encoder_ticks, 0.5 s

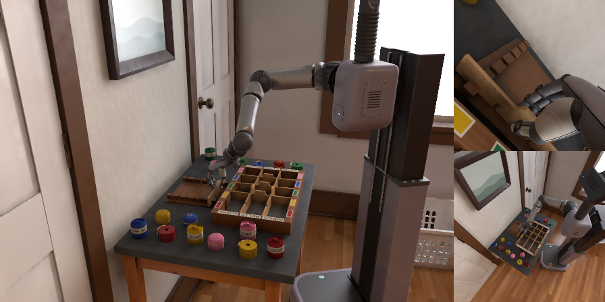R joints 86 31 58 97 -139 -66 114, 527 -94 44, 0 0 -100, 91 -42 0, 14, tips 13 25 105, 18 52 105, 4 52 105, -10 53 102. Torso joints 765. Base. Camera 659 1192 679, -12 -92 -36, -99 14 -2
3027,2397,2708,3146,463,1295,3347,14,13,25,105,18,52,105,4,52,105,-10,53,102,765,0,0,2048

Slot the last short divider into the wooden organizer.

3025,2398,2709,3146,461,1295,3346,0,14,37,103,17,38,100,4,46,106,-11,47,102,765,0,0,2048
